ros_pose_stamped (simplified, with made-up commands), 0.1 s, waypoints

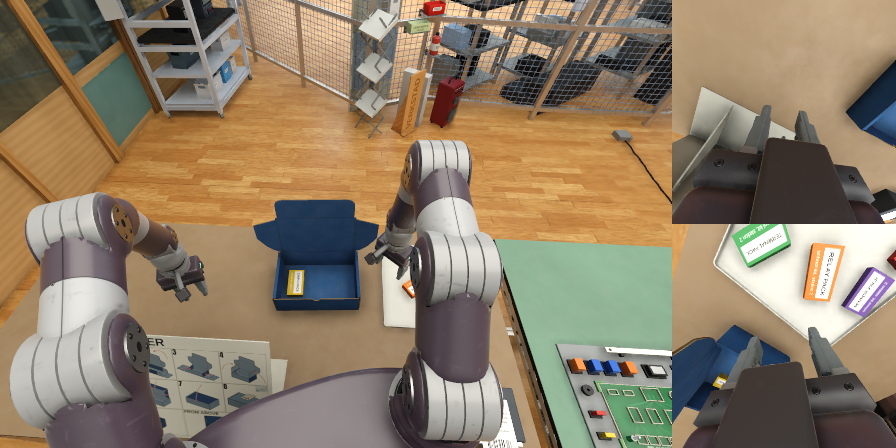R 442 -318 121, 4 -2 -100, -86 -50 -2, 67. L 501 223 156, 0 -1 -100, 3 -100 1, 36. Base. Camera 18 -23 913, 61 -18 -77, -29 -96 0
right_pose: {position: {x: 0.4423, y: -0.3179, z: 0.1214}, orientation: {x: -0.866, y: 0.499, z: -0.022, w: 0.002}}
right_gripper: {position: 0.0669}
left_pose: {position: {x: 0.5009, y: 0.2226, z: 0.1565}, orientation: {x: 1.000, y: 0.015, z: -0.002, w: 0.003}}
left_gripper: {position: 0.0365}
base: {forward: 0.0000, left: 0.0000, turn_left: 0.000}

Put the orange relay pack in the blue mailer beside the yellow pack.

right_pose: {position: {x: 0.4216, y: -0.3776, z: 0.1054}, orientation: {x: -0.822, y: 0.569, z: -0.009, w: -0.003}}
right_gripper: {position: 0.0710}
left_pose: {position: {x: 0.5011, y: 0.2235, z: 0.1562}, orientation: {x: 1.000, y: 0.015, z: -0.004, w: 0.004}}
base: {forward: -0.0001, left: -0.0008, turn_left: 0.001}
